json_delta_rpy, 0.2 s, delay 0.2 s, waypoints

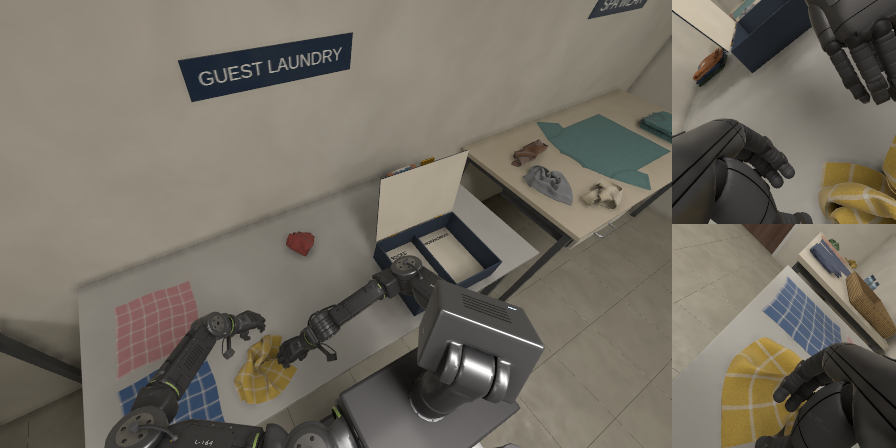R 336 154 96, 4 3 -100, 7 100 4, 30, tips 13 18 105, 17 61 106, 3 61 105, -11 62 102, -23 63 92. L 465 236 121, -3 -1 -100, -21 98 0, 30, tips 12 -18 105, 17 -61 106, 3 -61 105, -11 -62 102, -23 -64 92. Base. Camera 51 213 1116, 54 -33 -77, -47 -88 5

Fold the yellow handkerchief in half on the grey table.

{"right": {"position": {"x": -1.5, "y": 24.5, "z": -43.1}, "rotation": {"roll": 0.2, "pitch": -0.3, "yaw": 0.0}, "grip": 0.39, "thumb": {"thumb_x": 0.1, "thumb_y": -0.7, "thumb_z": 0.2}, "index": {"index_x": 0.0, "index_y": 0.2, "index_z": 0.0}, "middle": {"middle_x": 0.0, "middle_y": 0.1, "middle_z": 0.0}, "ring": {"ring_x": 0.0, "ring_y": -0.1, "ring_z": 0.0}, "little": {"little_x": 0.1, "little_y": -0.1, "little_z": 0.0}}, "left": {"position": {"x": -11.7, "y": -50.7, "z": -52.9}, "rotation": {"roll": -0.1, "pitch": -0.3, "yaw": 0.1}, "thumb": {"thumb_x": 0.0, "thumb_y": 0.5, "thumb_z": 0.3}, "index": {"index_x": 0.0, "index_y": -0.2, "index_z": 0.0}, "middle": {"middle_x": 0.0, "middle_y": 0.1, "middle_z": 0.4}, "ring": {"ring_x": 0.0, "ring_y": 0.1, "ring_z": 0.0}, "little": {"little_x": 0.1, "little_y": 0.1, "little_z": 0.0}}}
